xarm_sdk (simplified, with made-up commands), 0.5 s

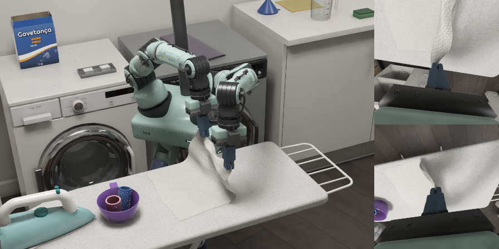R 338 266 1015, 12 14 -98, -71 70 1, 2. L 486 403 1013, 16 6 -98, -66 74 -6, 2. Camera 1901 891 2002, -80 -35 -49, -39 92 -3
right.set_servo_cartesian([338.0, 266.0, 1014.7, 179.5, 10.8, -134.9])
right.set_gripper_position(22)
left.set_servo_cartesian([485.7, 402.6, 1013.2, -176.4, 9.3, -137.7])
left.set_gripper_position(17)

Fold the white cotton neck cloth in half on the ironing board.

right.set_servo_cartesian([386.4, 215.4, 999.9, 177.3, 8.6, -158.1])
right.set_gripper_position(0)
left.set_servo_cartesian([531.2, 354.3, 1000.1, -168.2, 10.2, -114.3])
left.set_gripper_position(0)
